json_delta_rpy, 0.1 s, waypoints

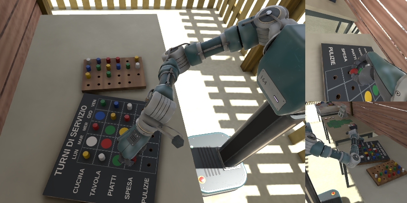R 556 105 70, 0 1 -100, 87 49 1, 12, tips 14 33 124, 24 59 125, 6 60 125, -10 43 56, -22 41 51. Base. Camera 574 315 715, -16 -55 -82, -98 18 7

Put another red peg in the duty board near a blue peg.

{"arm": {"position": {"x": -0.4, "y": 2.2, "z": -5.7}, "grip": 0.00, "thumb": {"thumb_x": 1.2, "thumb_y": 13.6, "thumb_z": -4.0}, "index": {"index_x": -2.1, "index_y": -7.2, "index_z": -2.0}, "middle": {"middle_x": -0.2, "middle_y": -5.9, "middle_z": -2.9}, "ring": {"ring_x": 0.6, "ring_y": -1.2, "ring_z": 0.6}, "little": {"little_x": 0.8, "little_y": -0.9, "little_z": 0.9}}}
